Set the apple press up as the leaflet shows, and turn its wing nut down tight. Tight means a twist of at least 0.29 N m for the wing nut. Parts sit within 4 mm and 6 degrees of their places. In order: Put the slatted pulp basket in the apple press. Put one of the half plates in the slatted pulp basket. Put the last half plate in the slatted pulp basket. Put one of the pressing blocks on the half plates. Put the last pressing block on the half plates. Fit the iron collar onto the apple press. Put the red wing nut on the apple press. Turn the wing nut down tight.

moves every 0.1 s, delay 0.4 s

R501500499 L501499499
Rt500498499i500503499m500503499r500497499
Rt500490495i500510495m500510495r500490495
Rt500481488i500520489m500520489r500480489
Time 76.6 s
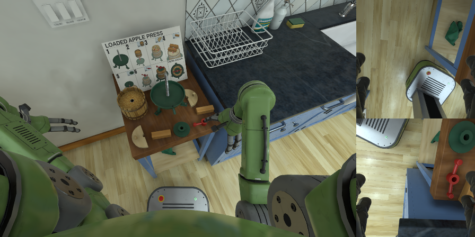C561 R542646315487599503452491587126t518426647i518574647m482574647r482426647e549613241 L379646312503599515587490548126t518574647i518426647m482426647r482574647e434611259 E500561

Rt500477483i500524484m500524484r500476484
Rt500481485i500520486m500520486r500480486
Rt500491491
hold
Rt500500499
Rt500501501i500499500m500499500r500501500
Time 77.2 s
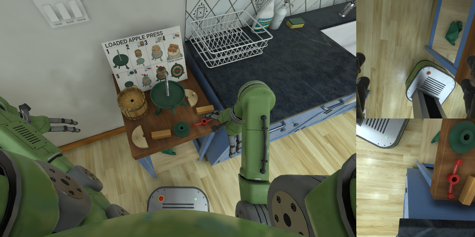C561 R542646315487599503452491587126t518402630i518597633m482597633r482403633e549613241 L379646312503599515587490548126t518574647i518426647m482426647r482574647e434611259 E500561

R496505501499501500500t500506505i500494503m500494503r500506503
R490515505498501501500
R481522510496503502500t500505504i500494503m500494503r500506503
R473526515495505503500t500503502i500496503m500496503r500504503
R466521519495507505500t500510506i500485508m500485508r500515508
R460512522494510508500t500501501i500496503m500496503r500504503
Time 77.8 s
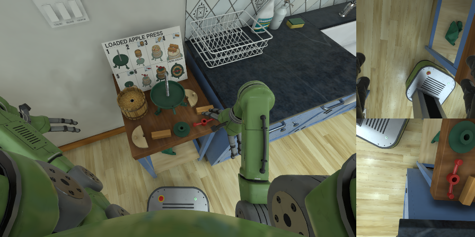C561 R541648315487599502452492588126t518403630i518598631m482598631r482402631e550614243 L379646313503599515587490548126t518574647i518426647m482426647r482574647e434611260 E500561

R457504523494512509500t500507505i500488506m500488506r500512506e494499531
R457499523495512510500t500496498i500507496m500507496r500493496e493499530
R457497523496512511500e492501527
R457497523498512511500
R457497523499513511500
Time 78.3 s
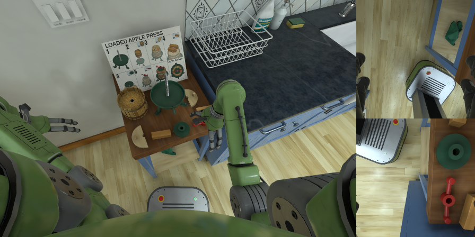C561 R523658325478597493465499594126t518410635i518587638m482587638r482413638e548616257 L379646312503599515587490548126t518574647i518426647m482426647r482574647e434611259 E500561

R457497523500513512500
R457497523500513512500
R457497523501513512500
R456497523502513512500
R457497522502513512500
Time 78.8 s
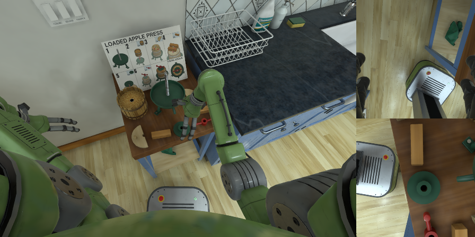C561 R498657338459591494487501599126t518407634i518592635m482592635r482408635e543616270 L379645312503599515587490548126t518574647i518426647m482426647r482574647e434611259 E500561

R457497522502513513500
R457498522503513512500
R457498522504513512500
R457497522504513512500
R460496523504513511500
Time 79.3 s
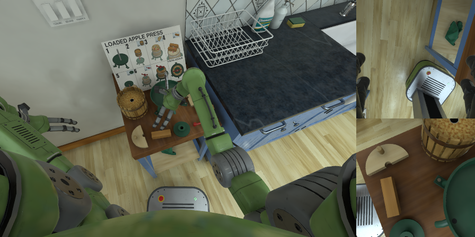C561 R473656351441580506511501599126t518407634i518593635m482593635r482407635e537618277 L379645312503599515587490548126t518574647i518426647m482426647r482574647e434611259 E500561

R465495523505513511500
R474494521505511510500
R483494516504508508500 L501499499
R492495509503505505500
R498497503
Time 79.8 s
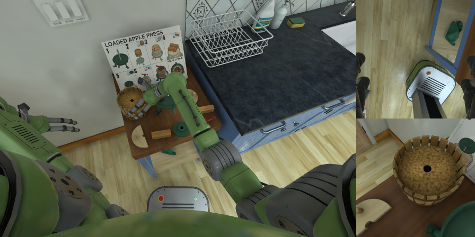C561 R450654365429567524533501594126t518407634i518593635m482593635r482407635e530619282 L379645312503599515587490548126t518574647i518426647m482426647r482574647e435611259 E500561

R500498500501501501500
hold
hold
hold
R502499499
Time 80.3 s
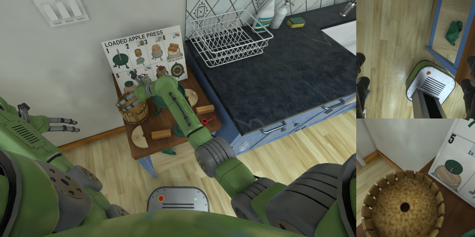C561 R443652371427559534542500591126t518407634i518593635m482593635r482407635e528619283 L379645312503599515587490548126t518574647i518426647m482426647r482574647e435611259 E500561

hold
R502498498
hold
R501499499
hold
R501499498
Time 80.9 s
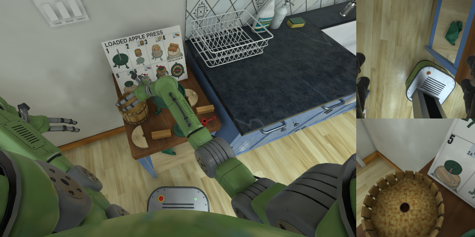C561 R443652371427558535543500590126t518407634i518593635m482593635r482407635e528619283 L379645312503599515587490548126t518574647i518426647m482426647r482574647e435611259 E500561

R503499491
R505499484
R505499482
R504498485500500499500
R502499492
R501500497
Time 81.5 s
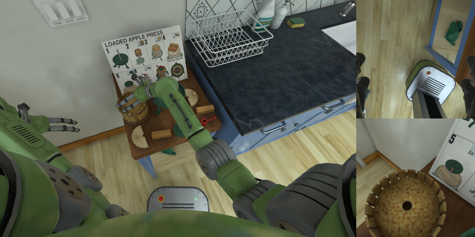C561 R444652368427558535543500590126t518407634i518593635m482593635r482407635e530621279 L379645312503599515587490548126t518574647i518426647m482426647r482574647e435611259 E500561

hold
hold
R499509500
R497519501
R497522501
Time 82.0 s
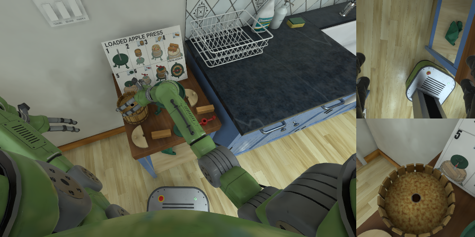C561 R445652364427559535543500590126t518407634i518593635m482593635r482407635e531621277 L379645312503599515587490548126t518574647i518426647m482426647r482574647e434611259 E500561

R497522501
R497519501
R497517501
R497514501
R499514500
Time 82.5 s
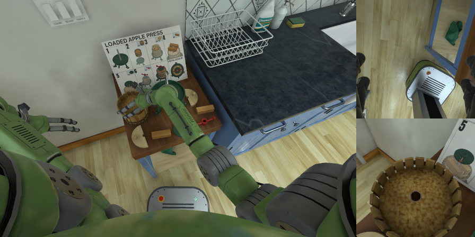C561 R443661365427559535543500590126t518407634i518593635m482593635r482407635e530623278 L379645312503599515587490548126t518574647i518426647m482426647r482574647e434611259 E500561

R500507500
hold
hold
Rt500503502i500498501m500498501r500502501
Rt500505504i500496503m500496503r500504503
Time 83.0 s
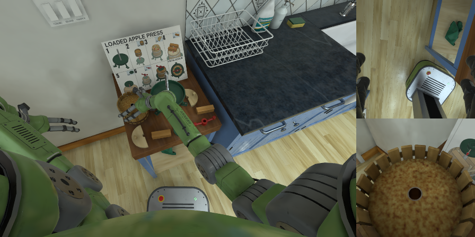C561 R441669366427559535543500590126t518407634i518593635m482593635r482407635e528624279 L379645312503599515587490548126t518574647i518426647m482426647r482574647e435611259 E500561

Rr500504503
Rt500504503i500494504m500494504r500506504
Rt500504503i500494504m500494504r500506504
Rt500504503i500494504m500494504r500506504
Rt500504502i500495503m500495503r500505503
Rt500504503i500495503m500495503r500505503
Ri500495503m500495503r500504503
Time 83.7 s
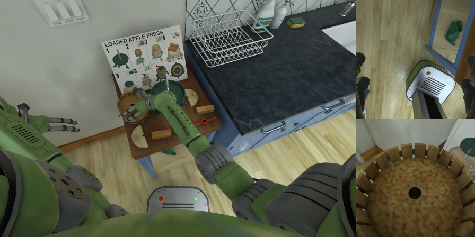C561 R441669366427559535543500590126t518413638i518588638m482588638r482412638e528624279 L379645312503599515587490548126t518574647i518426647m482426647r482574647e435611259 E500561

Rt500502502r500504503
Rt500504502i500496502m500496502r500499499
Rt500505502i500501499m500496502r500499499
Rt500500499m500496502
Rt500505502i500491504m500493503r500511505
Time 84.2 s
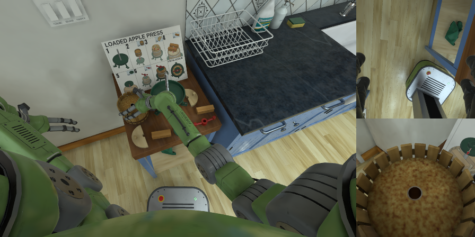C561 R441669366427559535543500590126t518418642i518580643m482580643r482419643e528624279 L379645312503599515587490548126t518574647i518426647m482426647r482574647e434611259 E500561

Rt500517506i500473508m500475507r500529509
Rt500530508i500455508m500457507r500546509
Rt500532508i500453507m500452506r500548508
hold
Rt500531507
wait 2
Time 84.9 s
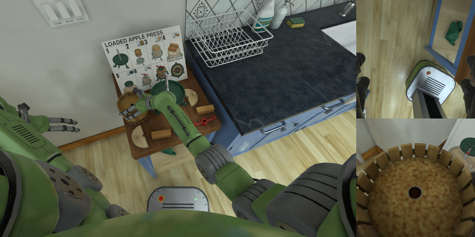C561 R441669366427559535543500590126t519422644i518576644m482575645r482423644e528624279 L379645312503599515587490548126t518574647i518426647m482426647r482574647e434611259 E500561

R500488500
R501474500
R502456502
R505443504
R509437504
R509436504
R508437505
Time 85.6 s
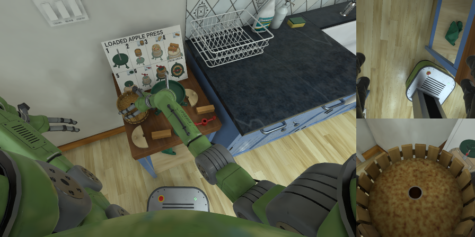C561 R442662365428560534543500590126t519422644i518576644m482576645r482423644e529622278 L380645312504599514587490548126t518574647i518426647m482426647r482574647e435610258 E500561

R508439505r500545507
R507438506
R508439505
R513440506
R521444507
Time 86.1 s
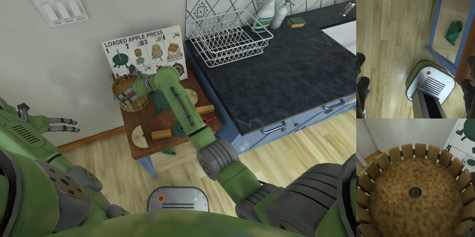C561 R446634368428560534543500590126t519422644i518576644m482576645r482423644e529614281 L379645312503599515587490548126t518574647i518426647m482426647r482574647e435611259 E500561

R531455510
R540467514
R547479517
R549488517
R549495515
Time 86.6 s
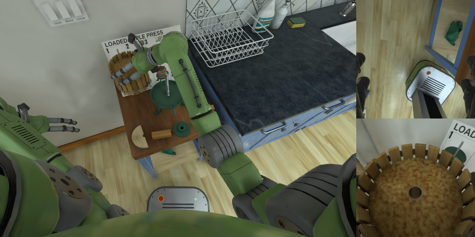C561 R455608373427559534543500590126t519422644i518576644m482575645r482423644e531603287 L380645312503599515587490548126t518574647i518426647m482426647r482574647e435611258 E500561

R546498512
R538499508t500532507m500452506r500544507
R527500504
R515499501
Re501507504
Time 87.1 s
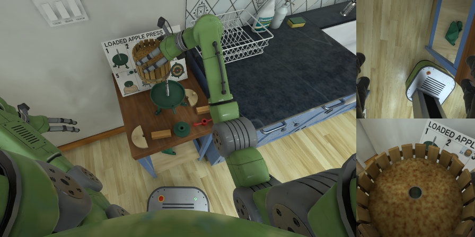C561 R480605382427559534543500590126t519422644i518576644m482576645r482423644e540601291 L379645312503599514587490548126t518574647i518426647m482426647r482574647e434610258 E500561

hold
hold
R502500496501500502500
R503505495
R503508496501499501500
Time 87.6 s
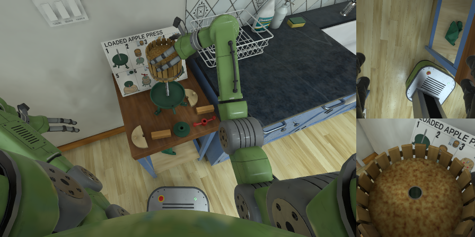C561 R487606384427559535543500590126t519422644i518576644m482575645r482423644e543602293 L379645312503599514587490548126t518574647i518426647m482426647r482574647e434611258 E500561

R502507498r500543507
R502509498500500501500
R502512497
R502519497
R502526498
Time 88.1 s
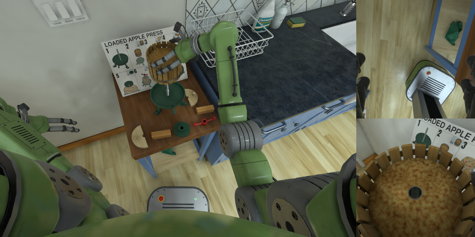C561 R487611384426558535542500591126t519422644i518576644m482575645r482423644e543605291 L379645312503599515587490548126t518574647i518426647m482426647r482574647e434611258 E500561

R502532498
R501530498
R502532497
R502531497
R502530497t499533507r500542507
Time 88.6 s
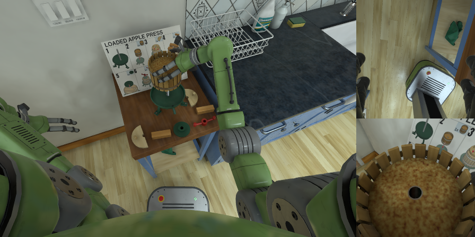C561 R487625384426557535542500591126t519422644i518576644m482576645r482423644e544610288 L379645312503599515587490548126t518574647i518426647m482426647r482574647e434611258 E500561

R502528498
R502522498
R502515498
R502509498
R502507497
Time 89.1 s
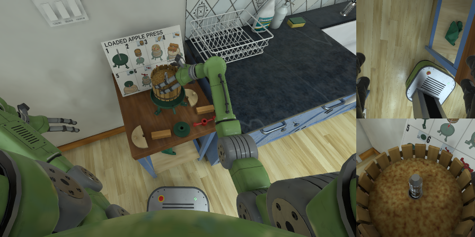C561 R487644384426557534542500591126t518422644i518576644m482576645r482423644e544617285 L379645312503599515587490548126t518574647i518426647m482426647r482574647e434611258 E500561

R502501498
R502498498
hold
hold
R501500498t500517505i500477506m500476506r500520506
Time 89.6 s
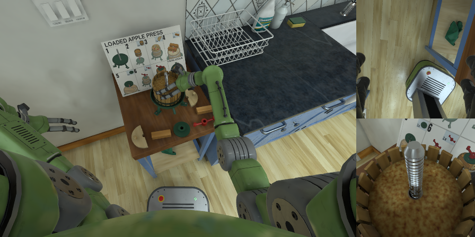C561 R487651384426557535542500591126t518422644i518576644m482576645r482423644e544619285 L379645312503599515587490548126t518574647i518426647m482426647r482574647e434611258 E500561

Rt499500500i500500501m500500501r500500501
Rt500499500i500501500m500501500r500499499
Rt500499500i500501500m500501500r500499499
Rt500499500i500500501m500501500r500499499
Rt500498499i500501500m500501499r500498498
Rt500493495i500507495m500507495r500491494
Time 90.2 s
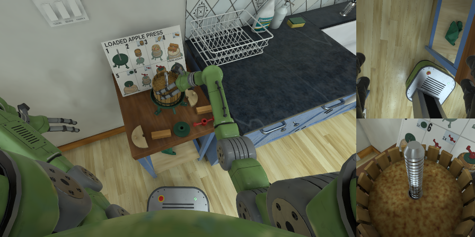C561 R487651384426557535542500591126t518420643i518579644m482578644r482421644e544619286 L379645312503599515587490548126t518574647i518426647m482426647r482574647e434611259 E500561

Rt500490493i500512491m500513491r500484491
Rt500491493i500513490m500512491r500484490
Ri500507495m500507495r500491494
Rr500498498
Rt501500500i500499501r500502501
Rt500501501r500504502
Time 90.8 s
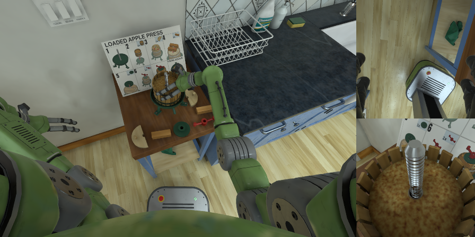C561 R487651384426557535542500591126t518411637i518588638m482587638r482409636e544619286 L379645312503599515587490548126t518574647i518426647m482426647r482574647e434611259 E500561

Rr500504503
Rr500503502
hold
hold
R508489496
R516479492
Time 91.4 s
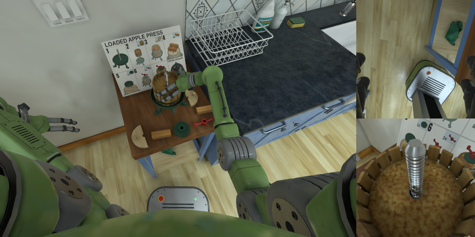C561 R487651384426557535542500591126t518409636i518591635m482592635r482408635e544619286 L379645312503599515587490548126t518574647i518426647m482426647r482574647e434611259 E500561

R520473490501500500500
R520471490502499499500
R519471496507496494500
R515475502513495489500
R514484504517496484500
R513494502519498482500t500503503i500496503m500497503r500504503
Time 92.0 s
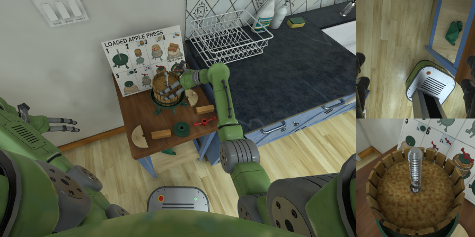C561 R493643381426557536543499590126t518409636i518591635m482592635r482409635e547618282 L379645312503599515587490548126t518574647i518426647m482426647r482574647e434611259 E500561

R511497500516499483500t500509506i500490506m500491506r500509506
R509498499512499484500t500513509i500487509m500487509r500513509
R508497500510499485500t500513508i500488508m500486509r500512508
R508498500510499486500t500510505i500489506m500488506r500512506
R508498500508499486500t500509502i500487503m500487503r500514503
